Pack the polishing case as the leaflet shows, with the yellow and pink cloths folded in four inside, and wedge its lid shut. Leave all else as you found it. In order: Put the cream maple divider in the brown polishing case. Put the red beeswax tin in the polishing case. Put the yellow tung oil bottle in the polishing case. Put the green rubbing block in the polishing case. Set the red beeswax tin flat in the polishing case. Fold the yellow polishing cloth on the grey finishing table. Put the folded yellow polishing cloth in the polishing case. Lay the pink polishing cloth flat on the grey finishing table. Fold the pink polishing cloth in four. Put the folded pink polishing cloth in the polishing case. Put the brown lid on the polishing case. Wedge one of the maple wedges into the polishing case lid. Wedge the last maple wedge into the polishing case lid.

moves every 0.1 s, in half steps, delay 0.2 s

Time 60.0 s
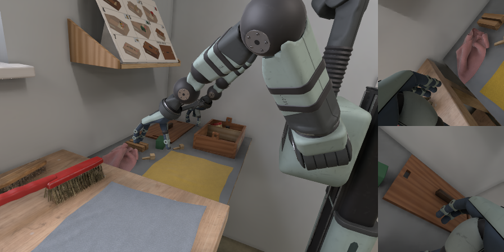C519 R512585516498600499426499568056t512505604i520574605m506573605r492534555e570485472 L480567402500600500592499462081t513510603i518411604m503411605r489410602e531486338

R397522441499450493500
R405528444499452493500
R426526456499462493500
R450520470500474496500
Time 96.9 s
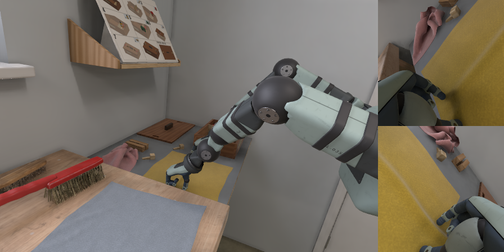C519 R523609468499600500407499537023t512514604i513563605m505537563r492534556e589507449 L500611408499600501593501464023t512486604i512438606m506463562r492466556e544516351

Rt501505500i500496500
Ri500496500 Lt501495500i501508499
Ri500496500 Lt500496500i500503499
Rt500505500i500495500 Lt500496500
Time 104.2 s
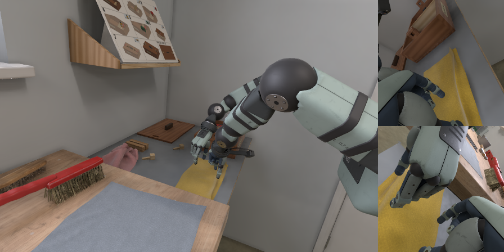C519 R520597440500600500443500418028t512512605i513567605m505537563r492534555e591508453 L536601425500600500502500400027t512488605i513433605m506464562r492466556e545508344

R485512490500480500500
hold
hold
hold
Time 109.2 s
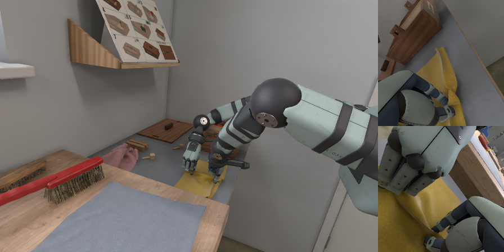C519 R514609437499600500463500407000t514527604i514542605m505537562r492534554e583532452 L536611426500600500497500400000t512467605i513449606m506464562r492466556e543517348

Rr500500498 Lt502487495i502513496m500500497r500500497
Rm500500497r500500498 Lt502484493i503517494
Rt500513496r500500498
R504492500m500500498r500500498 L502490496m500500497r500500498
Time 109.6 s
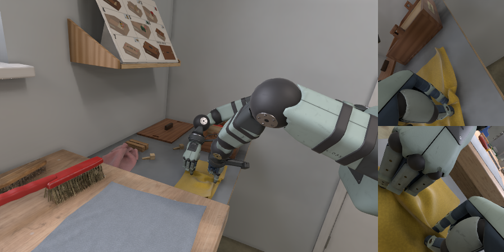C519 R514609437499600500463500407000t514527604i514542605m505537557r492534551e583532452 L536611426500600500497500400000t512464605i513451606m506464560r492466553e543517348

R504460502m500500498r500501498 L503456495r500500498
R504426502i503487494m500500498r500501498 L502422496m500500497r500500498
R505404498500500500500m500500498 L504404497m500500497r500500498
R506398496m500501498r500501499 L505400498r500500498
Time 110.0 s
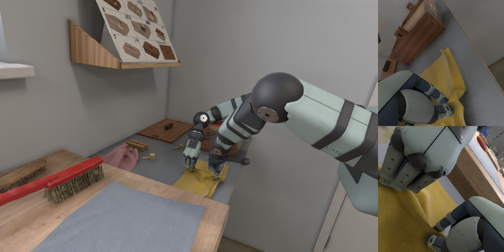C519 R514604437500600500463500407000t513529604i514542605m505537555r492534549e583529453 L536605426500600500497500400000t512464605i513451606m506463558r492466551e543514347

R504400497r500501499 L502400496498498499500m500500498r500499498
R503402499501502498500 L499400497498500499500m500500498r500499498
R507402499501504498500r500501499 L501400494498504499500r500499498e522458477
R519402493500516500500 L508402484500518500500m500499498e519464469
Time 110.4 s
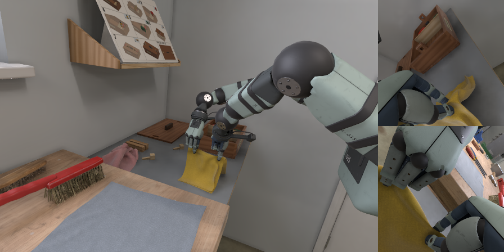C519 R515580437500600500463500407000t513529604i514542605m505538553r492536547e588513453 L536581426500600499497499400000t512464605i513451605m506463555r492465549e550498341

R534402489500534500500 L515402469500534500500r500499499e517468464
R547408485500548500500t501512496 L521408457499548502500e515472463
R555420482500556500500 L524422449500556500500
R559430484500560500500 L525434448500560500500
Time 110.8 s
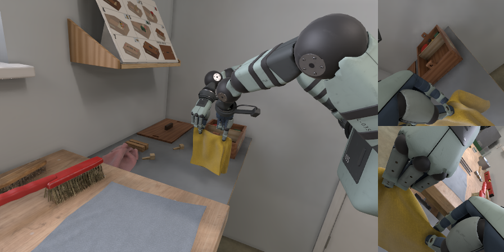C519 R519563436501600500447501415000t513529604i514542605m505538553r492536547e595499451 L538563422500600499480499402000t512464605i513452605m506462553r492464547e553492335

R558436485500562500500e590420459 L522438449500562500500
R553442485500556500500 L520444454498556499500
R545450488500546500500 L518454462498546499500
R530466492500530500500 L513468473498530499500
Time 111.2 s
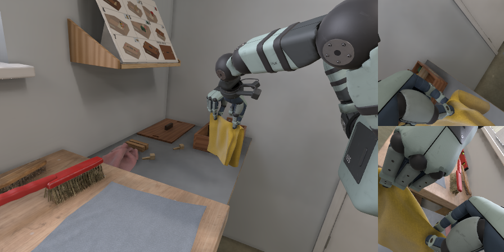C519 R533547432500600500414500449000t513529604i514542605m505538553r492536547e619475440 L543547410499600500437499423000t512464605i513451606m506462553r492464547e556487328

R513486495500514500500 L507486486500514500500
L502498496
hold
hold
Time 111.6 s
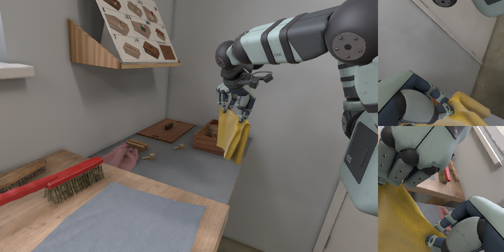C519 R536543430500600500407500462000t513529604i514542605m505538553r492536547e625471436 L544543406499600500426499432000t512464605i513451606m506462553r492464547e557486327

B501500497
B503500490
R502498501 B507500478
B511501466
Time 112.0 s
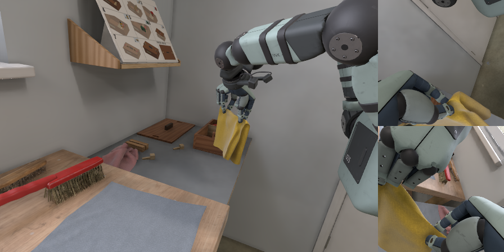C519 R537543432500600500407500463000t513529604i514542605m505538553r492536547e626471436 L545543408499600500426499433000t512464605i513451606m506462553r492464547e557486328

L499502502498500499500 B515501456
B518501446
B521500438
R504498499500500500500 L504498499 B523500431
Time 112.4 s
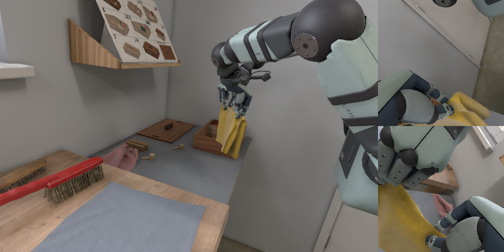C519 R540543447500600500403500475000t513529604i514542605m505538553r492536547e629471440 L545544422500600499418499443000t512464605i513451606m506462553r492464547e547486342

B525500426
B526500422
B526500420
B526500421
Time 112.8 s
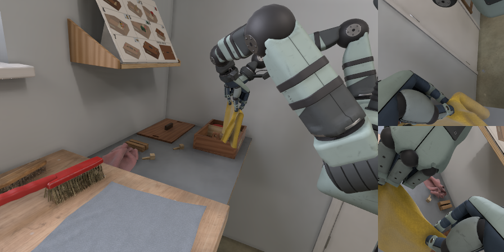C519 R551543472500600500400500496000t512529604i514542605m505538553r492536547e637471446 L550543447499600499408499462000t512464605i513451606m506462553r492464547e535486368

B525500424
B524500427
B522500432
B520501440
